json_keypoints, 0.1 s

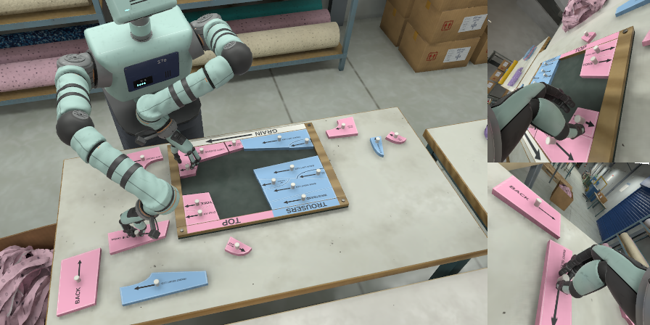R 617 -249 21, 0 0 -100, -62 -78 0, 6, tips 13 27 104, 20 46 105, 5 46 105. L 469 -34 46, 0 0 -100, -77 -64 0, 32, tips 13 -17 105, 20 -62 106, 5 -61 105. Base. Camera 1269 -246 990, -58 30 -76, 47 88 -1
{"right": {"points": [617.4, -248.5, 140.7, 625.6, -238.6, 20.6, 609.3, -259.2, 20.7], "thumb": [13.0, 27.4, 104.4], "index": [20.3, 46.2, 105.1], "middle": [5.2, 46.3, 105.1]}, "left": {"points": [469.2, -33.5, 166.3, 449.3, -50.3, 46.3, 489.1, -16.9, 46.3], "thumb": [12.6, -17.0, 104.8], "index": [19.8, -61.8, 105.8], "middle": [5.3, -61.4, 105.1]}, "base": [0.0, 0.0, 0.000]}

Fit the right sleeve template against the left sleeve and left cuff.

{"right": {"points": [617.5, -248.2, 160.8, 623.8, -240.7, 40.8, 611.3, -256.3, 40.9], "thumb": [13.0, 31.5, 103.6], "index": [20.2, 43.6, 104.8], "middle": [5.6, 43.4, 104.3]}, "left": {"points": [468.8, -33.4, 166.4, 448.9, -50.3, 46.4, 488.8, -16.7, 46.4], "thumb": [12.7, -16.8, 104.8], "index": [20.3, -62.4, 105.7], "middle": [5.3, -61.3, 105.2]}, "base": [0.0, -0.1, 0.000]}
